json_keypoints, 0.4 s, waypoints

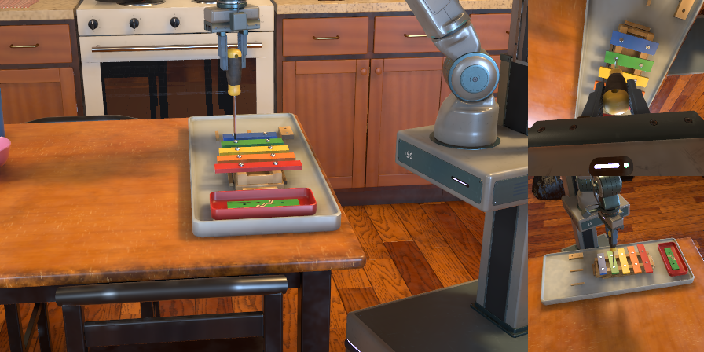R 602 -128 247, 0 1 -100, -100 -1 0, 31. Camera 1244 1421 630, -39 -85 -36, -91 42 -1
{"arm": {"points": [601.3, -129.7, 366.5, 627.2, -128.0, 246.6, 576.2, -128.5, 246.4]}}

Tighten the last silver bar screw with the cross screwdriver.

{"arm": {"points": [600.7, -129.7, 355.2, 611.1, -128.2, 235.2, 591.1, -128.3, 235.1]}}
